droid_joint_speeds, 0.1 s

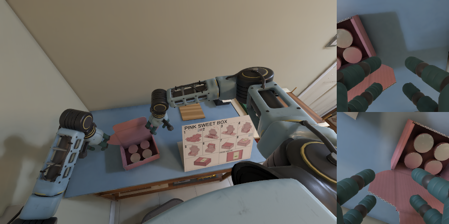R joints 81 43 -102 105 71 -67 -40, 471 -140 238, 15 6 -99, -30 95 1, 41, tips 18 -28 131, 19 29 131, -19 29 131, -19 -29 131. L joints 30 15 -33 97 21 -110 -79, 494 144 247, 13 9 -99, 39 91 13, 26, tips 19 21 131, 19 -21 131, -19 -21 131, -19 20 131. Torso joints 921. Base. Head -26 50. Camera 123 -34 796, 57 -28 -77, -44 -90 0

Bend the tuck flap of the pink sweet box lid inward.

[-0.02, 0.12, 0.02, -0.11, 0.29, 0.18, -1.44, 0.67, 0.002, 0.023, 0.000, 0.000, -0.031, -0.005, 0.000, -0.026, -0.005, 0.000, 0.031, -0.001, 0.24, 0.02, -0.52, 0.21, -0.04, 0.11, -0.64, 0.85, 0.000, -0.017, 0.000, 0.000, 0.012, 0.000, 0.000, 0.012, 0.000, 0.000, -0.015, 0.000, 0.000, 0.000, 0.000, 0.00, 0.00, 0.00]
